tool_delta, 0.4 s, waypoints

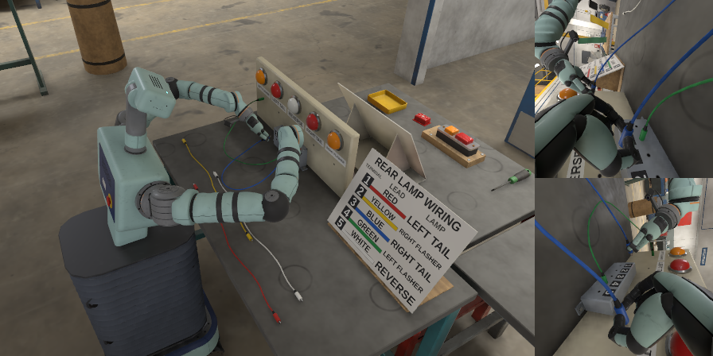R 103 947 1271, 50 82 27, -47 0 88, 2, tips 14 28 91, 15 48 92, 5 37 54. L -7 990 1413, 56 81 17, -47 14 87, 2, tips 15 -28 90, 16 -48 92, 5 -38 53. Base. Camera 1089, 0 65 76, 100 1 0

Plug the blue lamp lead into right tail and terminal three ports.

R470527549500499500498t501509495i502491495m500500499 L507490574500500500498t501491496i501508495m500500500 B500500500
